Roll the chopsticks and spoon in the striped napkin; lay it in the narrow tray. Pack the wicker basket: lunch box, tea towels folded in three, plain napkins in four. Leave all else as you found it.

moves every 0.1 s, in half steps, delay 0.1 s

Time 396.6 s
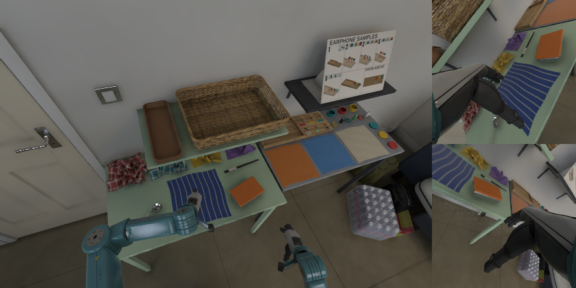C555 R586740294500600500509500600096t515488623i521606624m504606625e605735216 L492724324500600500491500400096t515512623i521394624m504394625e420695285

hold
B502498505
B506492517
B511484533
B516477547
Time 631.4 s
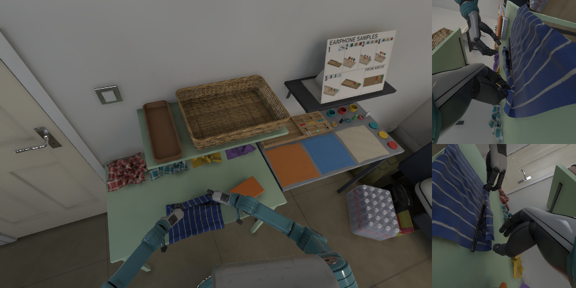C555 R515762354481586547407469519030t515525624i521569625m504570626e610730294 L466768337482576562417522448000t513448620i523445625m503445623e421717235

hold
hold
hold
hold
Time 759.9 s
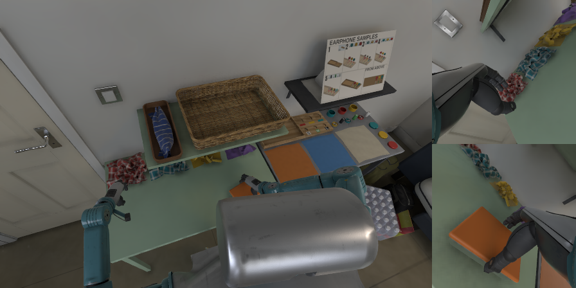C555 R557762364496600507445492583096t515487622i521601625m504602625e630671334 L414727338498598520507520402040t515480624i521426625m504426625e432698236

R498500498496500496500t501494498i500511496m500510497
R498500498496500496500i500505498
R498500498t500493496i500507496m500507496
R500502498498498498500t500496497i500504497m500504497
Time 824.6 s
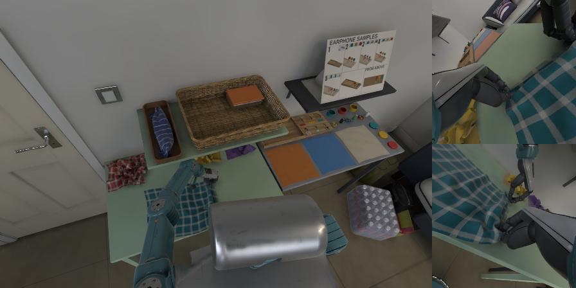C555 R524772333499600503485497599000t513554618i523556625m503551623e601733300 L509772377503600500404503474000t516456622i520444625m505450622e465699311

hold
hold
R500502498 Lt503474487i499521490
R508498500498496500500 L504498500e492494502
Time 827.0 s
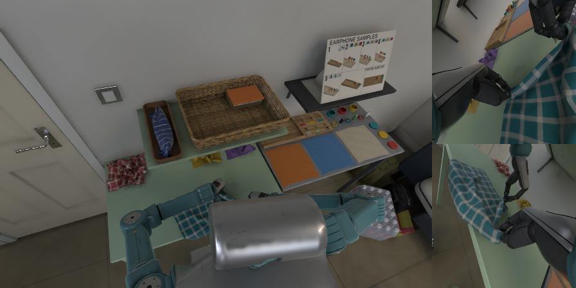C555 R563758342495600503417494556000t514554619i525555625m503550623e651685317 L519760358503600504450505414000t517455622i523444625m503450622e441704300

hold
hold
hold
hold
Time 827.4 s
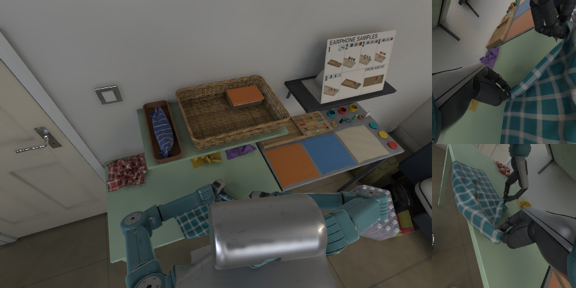C555 R563758343495600503417494555000t514554619i525555625m503550623e652683317 L519760357503600504452505412000t517455622i523444625m503450622e442705299

hold
hold
hold
R500500500500498500500
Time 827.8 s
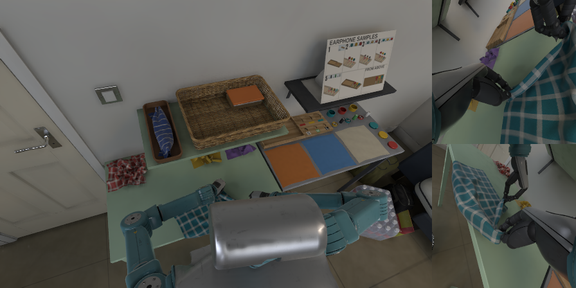C555 R563758343495600503417494555000t514554619i525555625m503550623e652683317 L519760357503600504452505412000t517455622i523444625m503450622e442705299

hold
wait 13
L500498500
R500494500e500494498 L500492500e502500494
R500484500e500488496 L498484500e506498486
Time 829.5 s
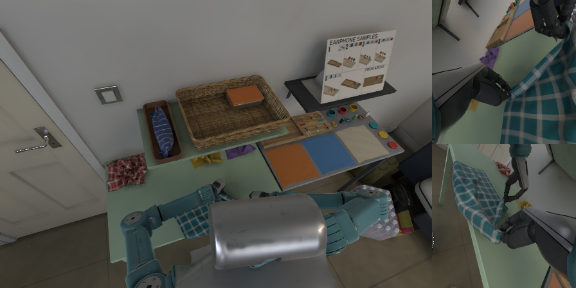C555 R563758343495600503416494554000t514554619i525555625m503550623e652683317 L519760357503600504452505412000t517455622i523444625m503450622e442705299

R500474498e500480492 L500476500e510490482
R500468498e500474492 L500468500e510480484
R500462500e502468492 L500460500e510472484
R500454500e502462492 L500454500502500502500e510468484
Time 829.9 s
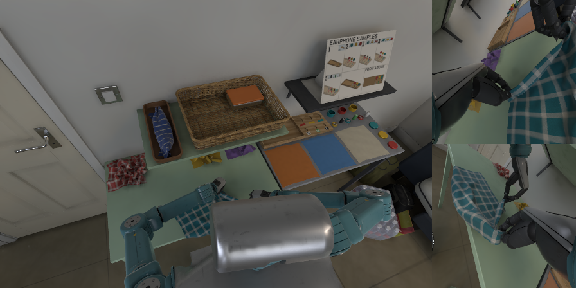C555 R563753343495600503416494554000t514554619i525555625m503550623e652679315 L519754357503600504452505412000t517455622i523444625m503450622e443702296

R500446500e502456492 L500448500e508464486
R502450500e502458492 L500450500e508462488
R502456500e502462492 L500456500e508462488
R500456500e500462494 L500456500e508462490
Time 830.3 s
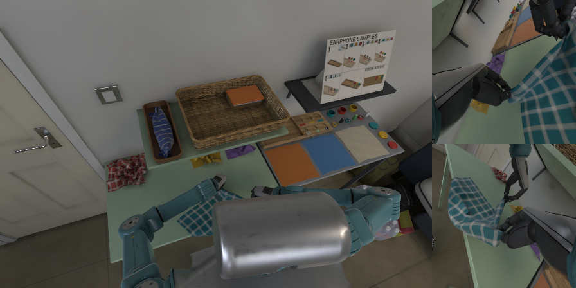C555 R563743343495600503416494554000t514554619i525555625m503550623e653670314 L519744357502600505452505413000t517455622i523444625m503450622e445695293

R500460500e500464494 L500460500e506462490
R500460500e500464494 L500460500e506462490
R500458500e500462494 L500458500e506462490
R500458500e500462494 L498458500e506460490
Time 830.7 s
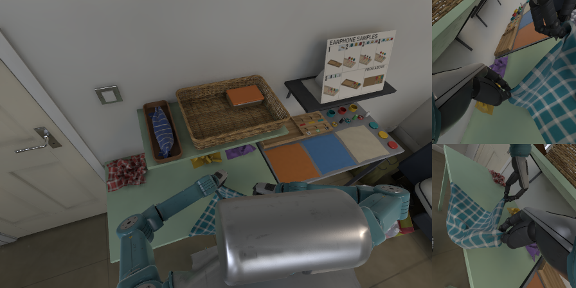C555 R563734343495600503416494554000t514554619i525555625m503550623e653662312 L519735357502600505452505413000t517455622i523444625m503450622e446687291

R500458500e500460494 L498458500e506460492
R500458500e500462496 L500458500e506460492
R500460500e500462496 L500460500e506462492
R500458500e500462496 L500460500e506462494
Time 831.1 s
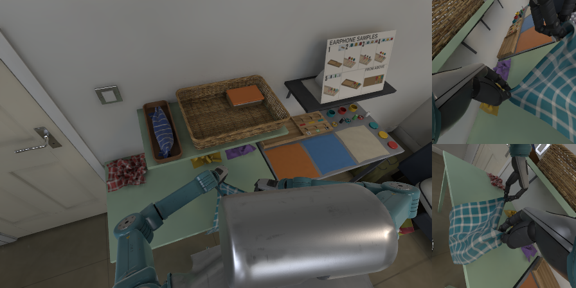C555 R563725343495600503416494554000t514554619i525555625m503550623e653654311 L519726357502600505452505412000t517455622i523444625m503450622e448678289

R500458500e500462496 L500460500e506462494
R500460500e500462496 L500460500e506462494
R500462500e500462496 L500460500e506462494
R500460500e500462496 L500458500e506462494
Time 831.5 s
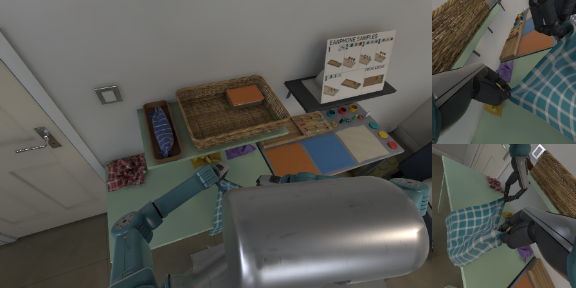C555 R563716343495600503416494554000t514554619i525555625m503550623e653646310 L519717357502600505452505412000t517455622i523444625m503450622e449670288

R500460500e500462496 L500460500e506462494
R500458500e500460496 L500460500e506462494
R500458500e500460496 L500458500e506462494
R500458500e500460496 L500458500e506462494
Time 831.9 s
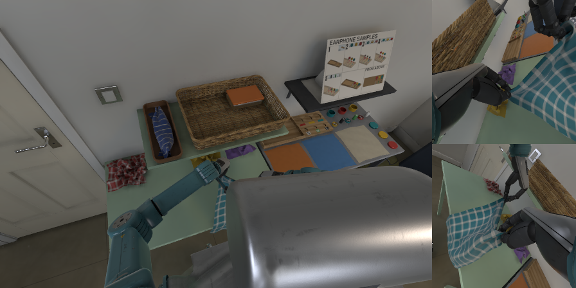C555 R563707343495600503416494554000t514554619i525555625m503550623e653638309 L519708357502600505452505413000t517455622i523444625m503450622e450662286

R500460500e500460496 L500460500e506462494
R502458500e500460496 L500460500e506462494
R502458500e500460496 L500458500e506462496
R500458500e500460498 L500456500e506462496
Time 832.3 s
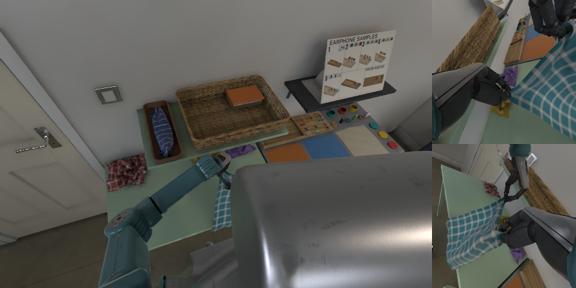C555 R563698343495600503416494554000t514554619i525555625m503550623e652629309 L519700357502600505452505413000t517455622i523444625m503450622e451654285

R500458500e500462498 L500458502498500498500e506464494
R500460500e500462498 L500460500e508466494
R500462498e500464496 L500464500500500500500e508466494
R500466498e498466496 L500468500e508466492
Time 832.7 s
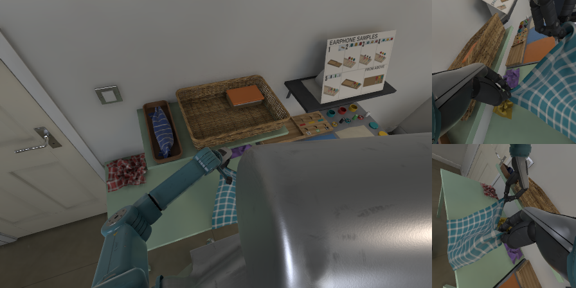C555 R563689343495600503416494554000t514554619i525555625m503550623e652621308 L519691357503600504452505412000t517455622i523444625m503450622e453646284

R500474500e498472496 L500474500e508472492
R500484500e498484496 L498482500e508484492
R500492500 Le506496494
L500498500
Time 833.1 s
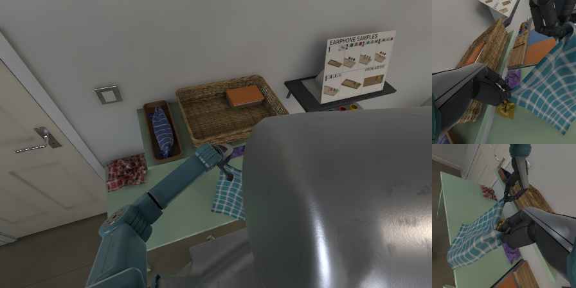C555 R563684343495600503416494554000t514554619i525555625m503550623e652615307 L519685357503600504452505413000t517455622i523444625m503450622e454640282

hold
hold
hold
hold
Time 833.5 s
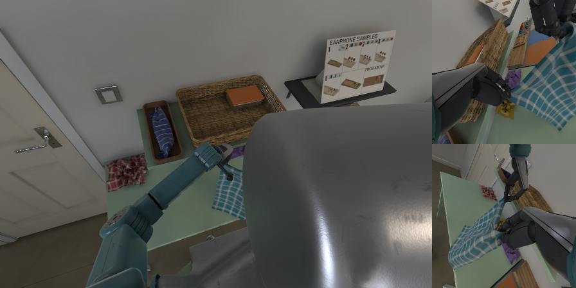C555 R563684343495600503416494554000t514554619i525555625m503550623e652615307 L519685357503600504452505413000t517455622i523444625m503450622e455640282

hold
hold
hold
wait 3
R498486504500496500500 L496486498502496500500
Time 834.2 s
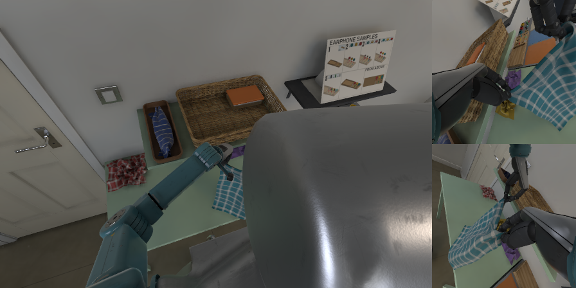C555 R563684343495600503416494554000t514554619i525555625m503550623e652615307 L519685357503600504452505413000t517455622i523444625m503450622e455640282

R494470510502492498500 L492470496504492502500
R492456514506488498500 L488458496504488502500
R490450516506486500500 L484452494504484502500
R488442518506484500500 L482444492506482502500
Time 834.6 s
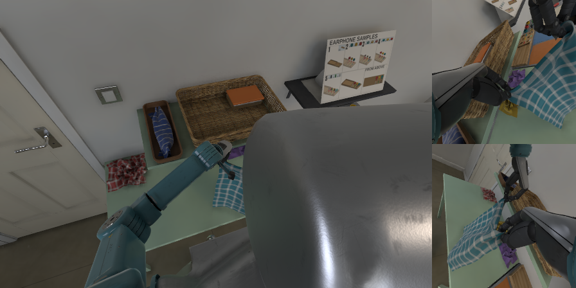C555 R562677345496600505413494548000t514554619i525555625m503550623e652613309 L517678357502600507458507410000t517455622i523444625m503450622e454640281

R488436520508482498500 L482436492506482504500
R487430522508480500500 L482432492508480504500
R487426524508480500500 L480428492508478504500i497522490
R487424524508480500500 L480426492506478504500
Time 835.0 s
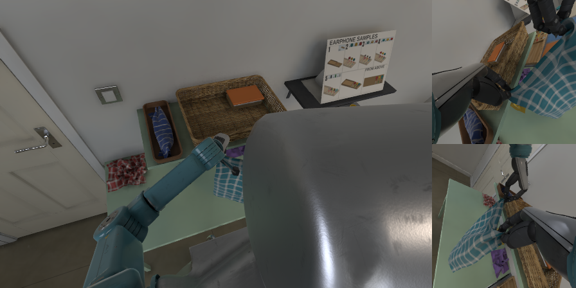C555 R559663350495599510407492536000t514554619i525555625m503550623e652608313 L513664355498599513471512405000t517455622i523444625m503451622e452640281

R487424524510482500500 L482424492506480504500
R487424522510482500500m501493497 L482424492508482504500m501505498
R486424520510484500500 L480426492508482502500t503475487
R486424520510486498500 L480424494508484502500e499476524
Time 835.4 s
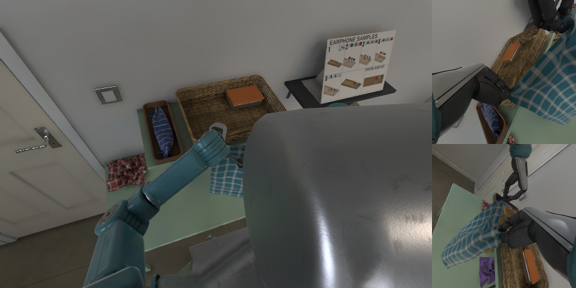C555 R556646355494598517403490522000t514554619i525555625m503550623e651604317 L509648353495598518485517403000t516455622i521444625m504451622e452637284

R484422520510486498500 L480422496510486500500e487462532
R485418522512488500500i494479490 L480418496512486500500e471440541
R483414522514488500500 L480414498514486500500e461420543
R482408520516490500500 L478408499516486502500e467420539
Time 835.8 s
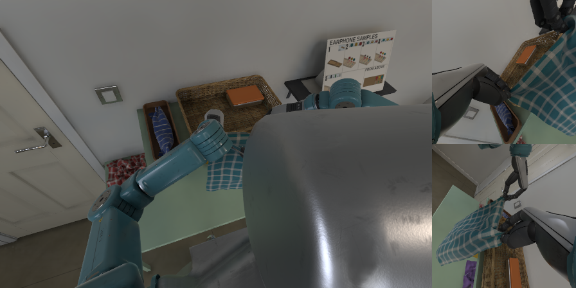C555 R553629359492597525401489512000t514554619i525556625m503550623e647603323 L505631353493597525495525403000t517455622i521444626m504451623e450630291

R480404520516490500500 L478408499516486502500e473426533
R480404520516490500500 L478406501518488500500e481426528
R478404521516490500500t505515491 L478404505518488500500e489434524
R478404521518490500500 L476404505520488502500e488430520
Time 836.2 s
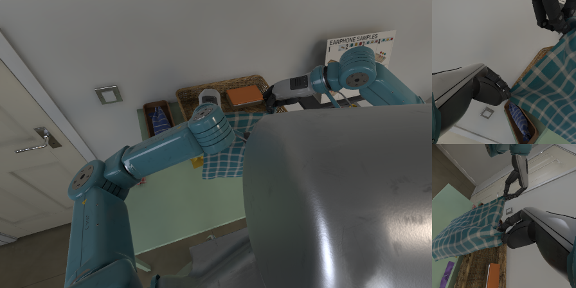C555 R548609364490593535401488502000t514554619i526556625m503550623e640599331 L501611353491592537504538407000t517455623i521444626m504451623e444613298

R480404520518492502500 L478404505520488502500e488424518
R480404518518492502500 L478404505520488502500e490430514
R480404518518492502500 L478404505520488504500
R478406519516494502500 L478406507522488503500
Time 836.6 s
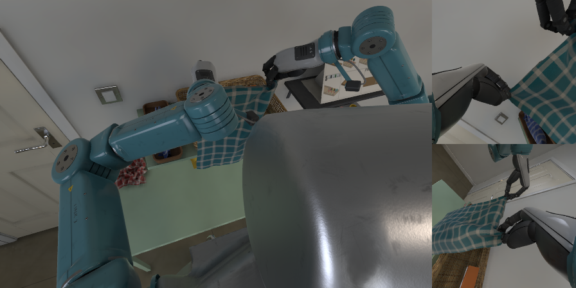C555 R543588368486588546401487494000t514554619i526556626m503550623e630593339 L496590355487586549512551415000t517455623i521444626m504451623e442599302

R480412518516494502500 L478410507520490504500
R482418516516494502500 L480416506518492504500
R484424516514494502500 L482424506518492504500
R486434514512496502500 L484434506516492504500
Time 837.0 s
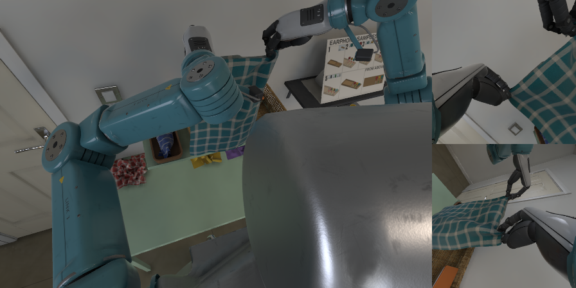C555 R539569371482582555402487487000t514554619i526556626m503550623e621584345 L492571356481578560516563424000t517455623i521444626m504451623e443588304

R488444512512498502500 L486444504514494504500e496462498
R490458510510498502500 L488458504510494504500
R494470510 L490470504508496502500
R498486508502500500500 L494484502
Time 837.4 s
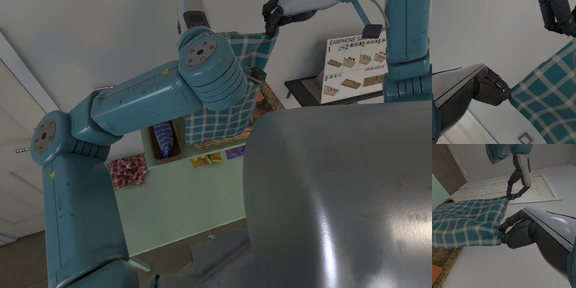C555 R536558373479577560402487483000t514554619i526556626m503550623e615577347 L490560357477572566518570431000t517455623i521444626m504451623e443581304

L496494502
hold
R502500504
hold
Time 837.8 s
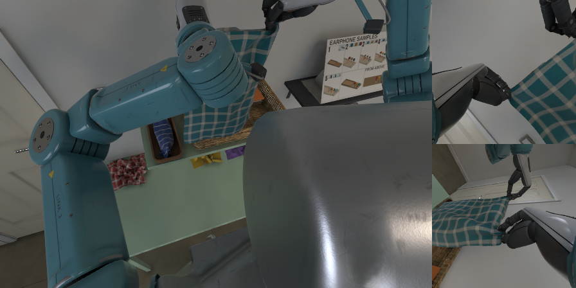C555 R536557373479577560402487482000t514554619i526556626m503550623e614576347 L490558357477571567519571432000t517455623i521444626m504451623e443580304

hold
hold
B501498500
L498502502 B505488500
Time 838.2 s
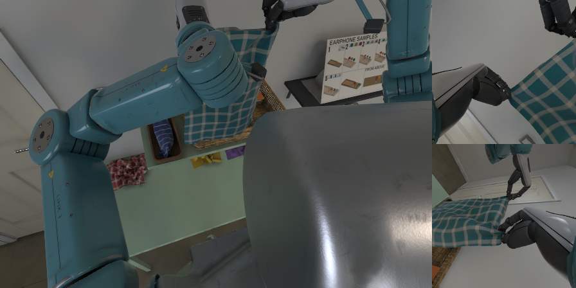C555 R536557373479577560402487482000t514554619i526556626m503550623e614576347 L490558357477571567519571432000t517455623i521444626m504451623e443580304

B511474500
B517462500
B521454500
B522452500
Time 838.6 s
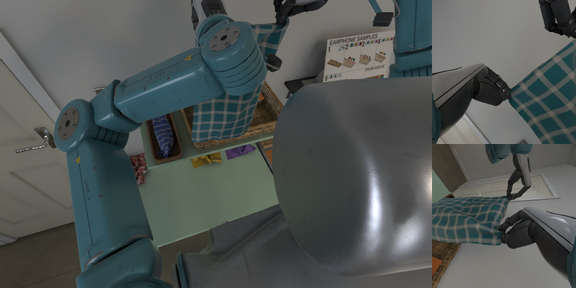C555 R545556382479577560402487482000t514554619i526556626m503550623e622575354 L499558366478571567519571432000t517455623i521444626m504451623e451580311

B520456500
B516465500
B510478500
hold
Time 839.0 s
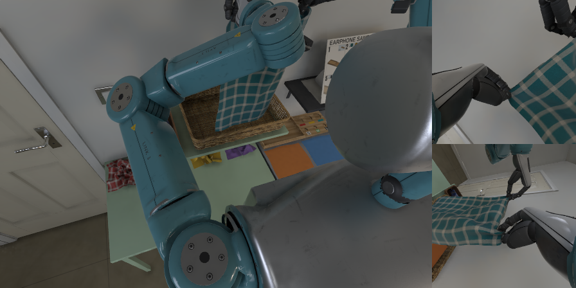C555 R561557397479577560402487482000t514554619i526556626m503550623e637576369 L515558381477571567518571432000t517455623i521444626m504451623e466580326

hold
hold
hold
hold
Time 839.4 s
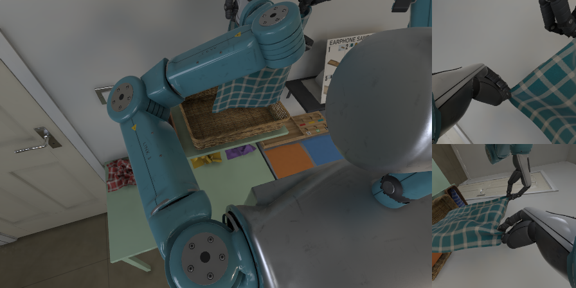C555 R559556396479577560402487482000t514554619i526556626m503550623e639576370 L513558379477571567519571432000t517455623i521444626m504451623e468580327

hold
hold
hold
hold
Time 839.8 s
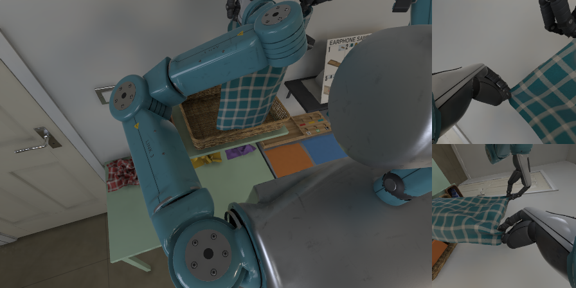C555 R560557397479577560402487482000t514554619i526556626m503550623e639576370 L515558380477571567519571432000t517455623i521444626m504451623e468580327

hold
R502500502500500500500 L502500502500500500500
hold
hold
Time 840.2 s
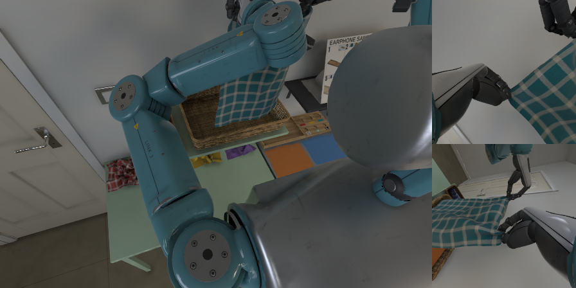C555 R560556396478577560403487482000t514554619i526556626m503550623e639575370 L515558380478571567519571432000t517455623i521444626m504451623e468580327

R500502502
hold
hold
hold
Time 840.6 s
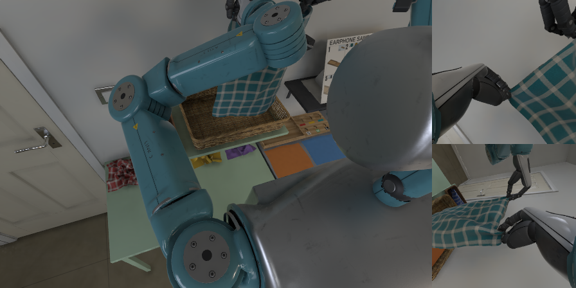C555 R560556396478577560403487482000t514554619i526556626m503550623e638575370 L515558380478571567519571432000t517455623i521444626m504451623e468580327

hold
hold
hold
hold
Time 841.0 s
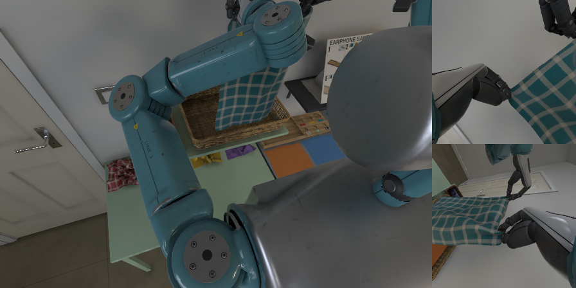C555 R560556396478577560403487482000t514554619i526556626m503550623e639575370 L515558380478571567519571432000t517455623i521444626m504451623e468580327

hold
hold
hold
hold
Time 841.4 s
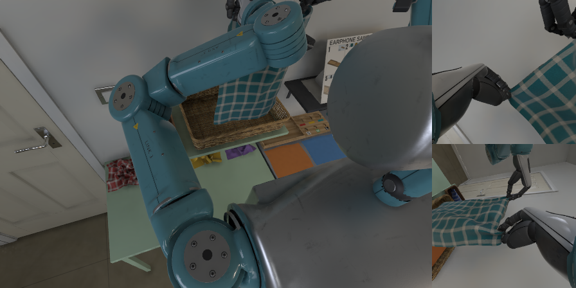C555 R560556396478577560403487482000t514554619i526556626m503550623e639575370 L515558380478571567519571432000t517455623i521444626m504451623e468580327

hold
hold
hold
hold
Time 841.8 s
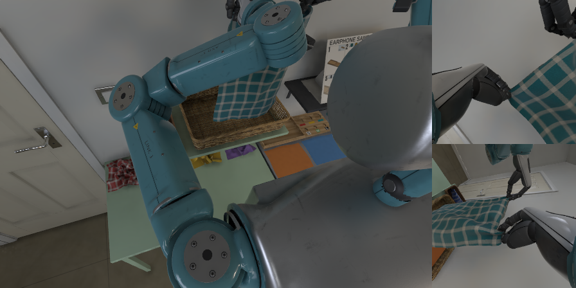C555 R560556396478577560403487482000t514554619i526556626m503550623e639575370 L515558380478571567519571432000t517455623i521444626m504451623e468580327

hold
hold
hold
hold
